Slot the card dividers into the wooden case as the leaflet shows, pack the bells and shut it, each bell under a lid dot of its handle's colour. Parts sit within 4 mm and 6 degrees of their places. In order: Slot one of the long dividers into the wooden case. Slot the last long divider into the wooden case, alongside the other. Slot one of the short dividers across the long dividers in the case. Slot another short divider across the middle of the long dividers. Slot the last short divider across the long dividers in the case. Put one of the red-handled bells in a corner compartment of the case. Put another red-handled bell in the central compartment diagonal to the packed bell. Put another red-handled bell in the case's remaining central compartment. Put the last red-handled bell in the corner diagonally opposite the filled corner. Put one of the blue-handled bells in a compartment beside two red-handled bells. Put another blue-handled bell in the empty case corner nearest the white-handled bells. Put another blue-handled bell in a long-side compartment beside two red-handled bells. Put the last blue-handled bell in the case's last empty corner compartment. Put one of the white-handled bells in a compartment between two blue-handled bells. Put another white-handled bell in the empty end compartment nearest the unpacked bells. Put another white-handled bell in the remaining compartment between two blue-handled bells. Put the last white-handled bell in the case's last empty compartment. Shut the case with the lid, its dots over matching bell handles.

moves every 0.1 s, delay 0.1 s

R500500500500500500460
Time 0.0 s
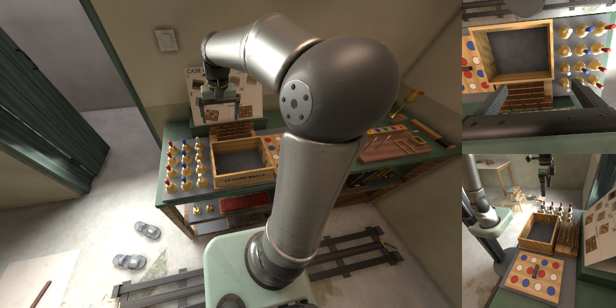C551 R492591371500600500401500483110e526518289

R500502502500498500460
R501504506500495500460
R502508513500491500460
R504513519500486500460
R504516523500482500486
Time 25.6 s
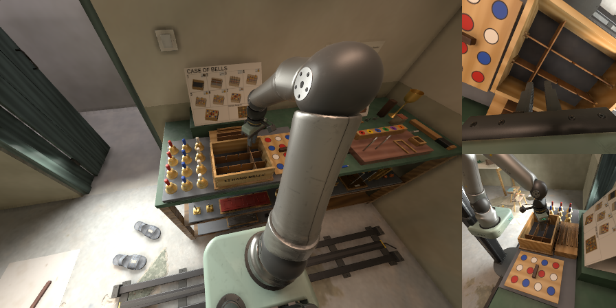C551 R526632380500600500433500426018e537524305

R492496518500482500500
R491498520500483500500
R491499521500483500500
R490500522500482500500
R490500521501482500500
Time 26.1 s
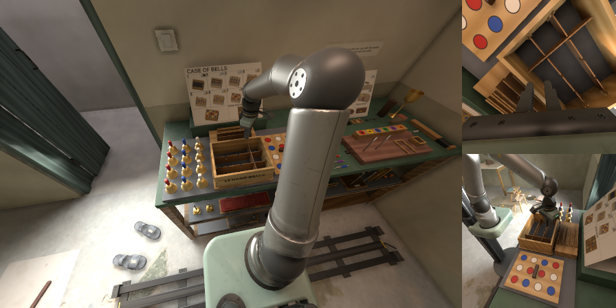C551 R521630391500600500462500407018e538529314

R491500522501482500500
R490500522500482500500
R490501522500482500500
R491500521500482500500
R492500521500483500500
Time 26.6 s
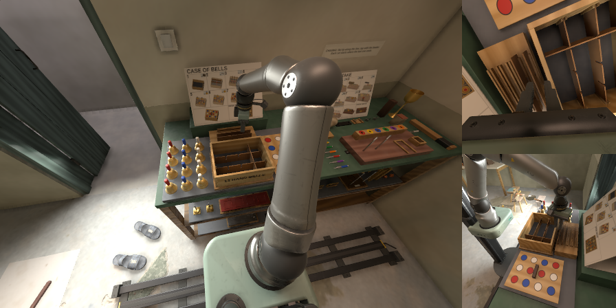C551 R516630403500600500497500400018e538535324

R492500518501486500500
R494500512501490500500
R497500506500494500500
hold
R500500501
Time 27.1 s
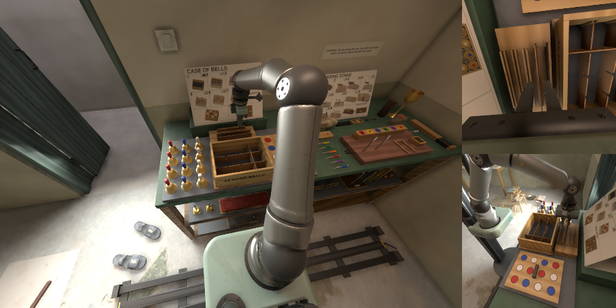C551 R513630410500600500517500401018e538539329

hold
hold
R493509499
R486519497
R484529497
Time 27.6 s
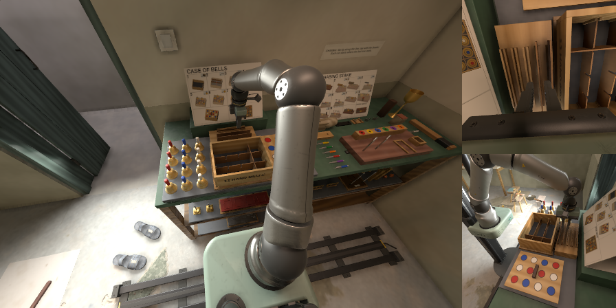C551 R511633410500600500517500401018e538540330

R487532497
R492526498
R497516500
R500507500
hold
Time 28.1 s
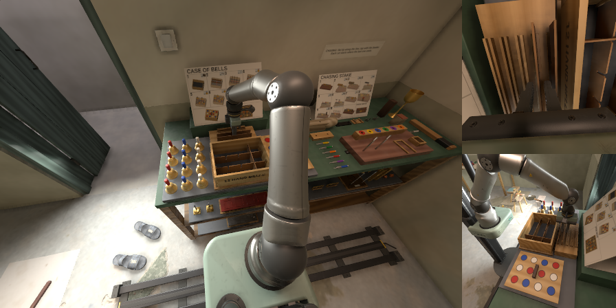C551 R506646409500600500517500401018e535544334

hold
R500500500500500500482
hold
hold
hold
R500498500
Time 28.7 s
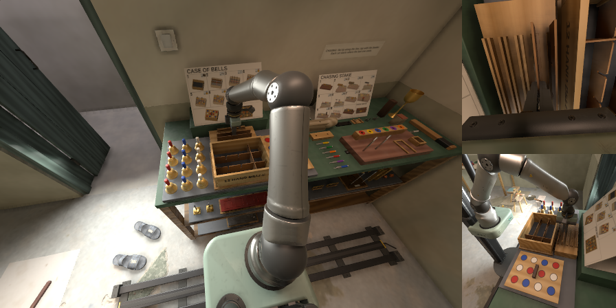C551 R506646409500600500517500401002e535544334

R500492500
R500484500
R500474500
R500467498500501500500
R501470493500506500500
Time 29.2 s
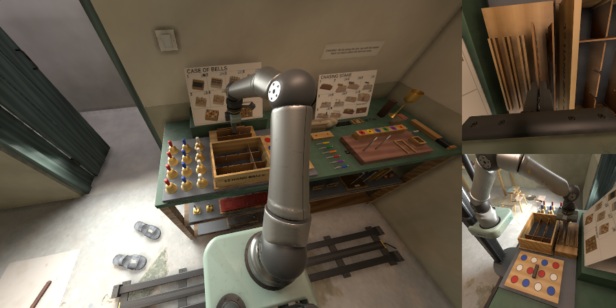C551 R506637409500600500517500401002e535540330

R503478489500512500500
R503487486500516500500
R503494483500517500500
R503498482500517500500
R504500482499518500500
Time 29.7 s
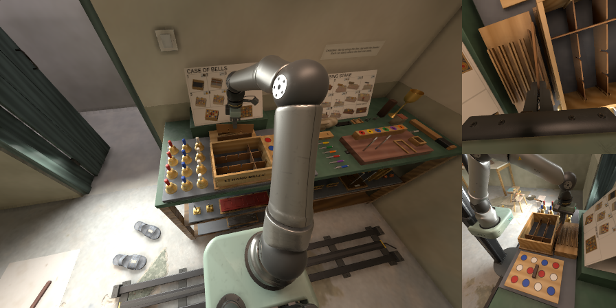C551 R507628401500600501491501400002e534533321

R503501483499518500500
R503501483500518500500
R503500482500518500500
R503500482500517500500
R504501483500517500500
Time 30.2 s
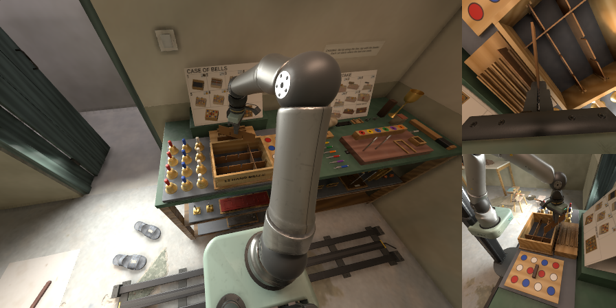C551 R509628392500600500460500408002e533529315

R503501483500518500500
R503501483499518500500
R503501483499518500500
R504500482500518500500
R504500482500518500500
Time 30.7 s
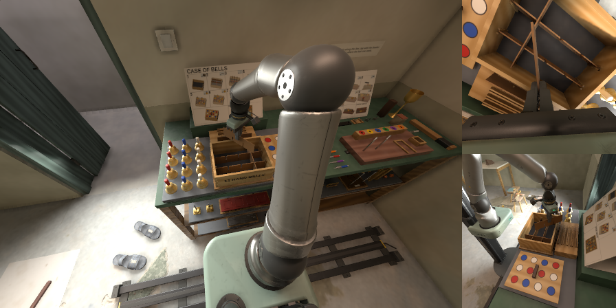C551 R511629382500600500429500430002e531524306

R503501483500517500500
R503501483500517500500
R503500483500517500500
R503500484500517500500
R502501488499513500500
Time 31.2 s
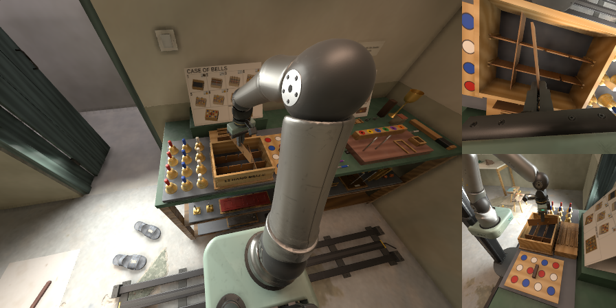C551 R512629373500600500411500455002e530521299

R501500492499508500500
R501500496
hold
hold
hold
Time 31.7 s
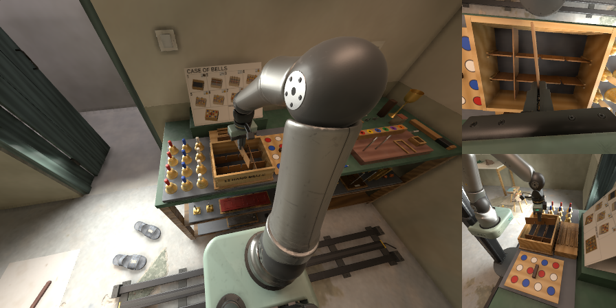C551 R513629369500600500405500467002e530520296

R500507500
R499514500501501500500
R499517500501505500500
R500516500500509500500
R501518501500510500500
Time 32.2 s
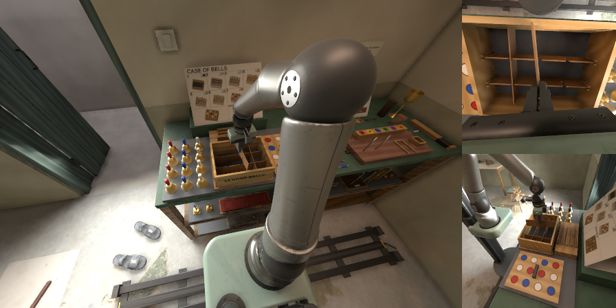C551 R513636369500600500403500474002e530522300

R500521500500509500500
R500523500500506500500
R500523500
R500519500
R500515500
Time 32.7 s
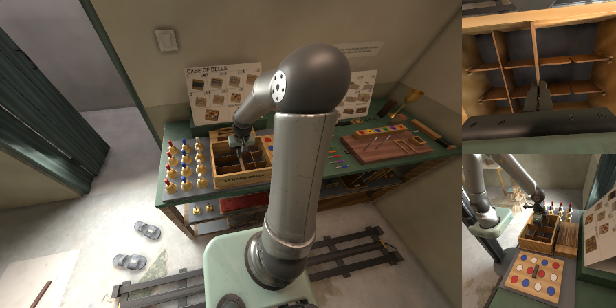C551 R513647369500600500401500483002e529524306

R500515500
R500517500
R500514500
R500509500
hold
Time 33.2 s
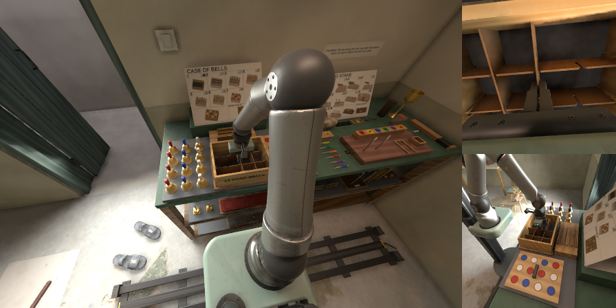C551 R513655369500600500401500483002e528527312

hold
hold
R500501500500500500516
hold
R500500500
hold
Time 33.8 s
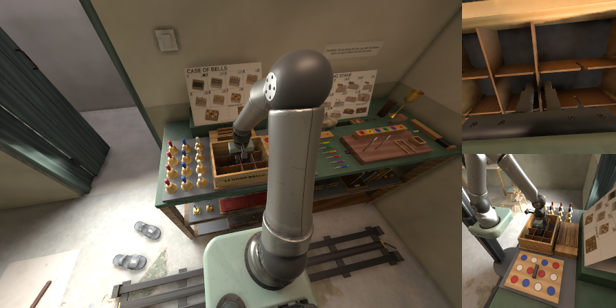C551 R513656369500600500401500483018e528528313

R500495500
R500487500
R500482500500499500500
R500482500
R500484501500496500500
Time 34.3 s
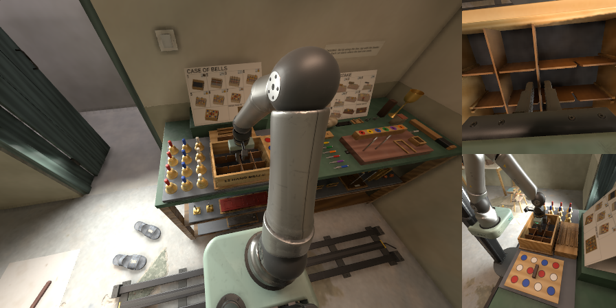C551 R513650369500600500402500482018e528525308

R500485500500490500500
R500485501500486500500
R500483503500483500500
R500483504500482500500
R500484505500482500500
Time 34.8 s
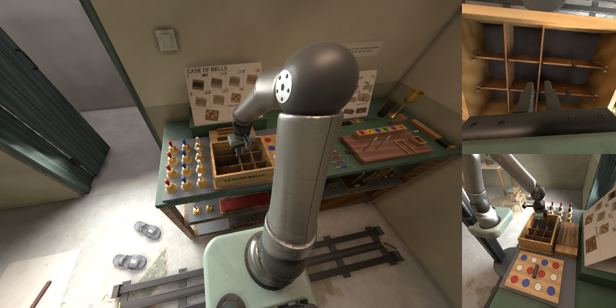C551 R513642370500600500407500463018e530523304

R500486506500482500500
R501488508500482500500
R500489510500482500500
R500490511500483500500e507502505
R500492512500482500500
